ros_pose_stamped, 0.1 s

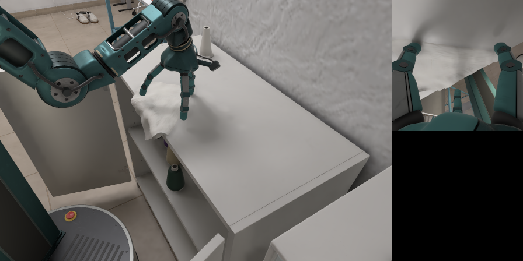R 347 332 834, -16 -19 -97, -36 -90 23, 148, tips 0 -85 152, 73 42 153, -73 42 153. Camera 570 -262 1287, -19 72 -67, 97 26 1
pose: {position: {x: 0.3474, y: 0.3318, z: 0.8341}, orientation: {x: 0.974, y: -0.189, z: -0.061, w: 0.108}}
gripper: {position: 0.1478}
thumb: {thumb_x: 0.0000, thumb_y: -0.0846, thumb_z: 0.1523}
index: {index_x: 0.0731, index_y: 0.0422, index_z: 0.1528}
middle: {middle_x: -0.0730, middle_y: 0.0422, middle_z: 0.1528}

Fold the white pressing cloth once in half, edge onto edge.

pose: {position: {x: 0.3565, y: 0.3406, z: 0.8331}, orientation: {x: 0.973, y: -0.190, z: -0.060, w: 0.117}}
thumb: {thumb_x: 0.0000, thumb_y: -0.0843, thumb_z: 0.1527}
index: {index_x: 0.0725, index_y: 0.0414, index_z: 0.1524}
middle: {middle_x: -0.0730, middle_y: 0.0421, middle_z: 0.1528}
